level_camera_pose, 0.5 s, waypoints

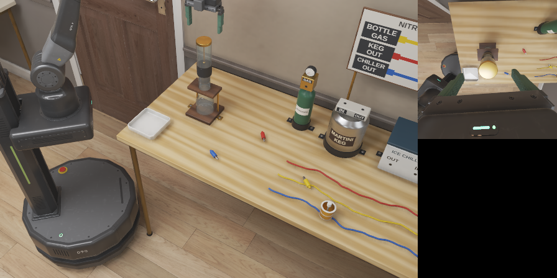R -21 779 1315, 0 100 0, 88 0 -47, 110. Base. Camera 1184, 0 72 70, 100 1 0
R495695579500600500588500453110 B500500500

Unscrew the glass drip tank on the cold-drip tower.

R494716576500600500553500415076
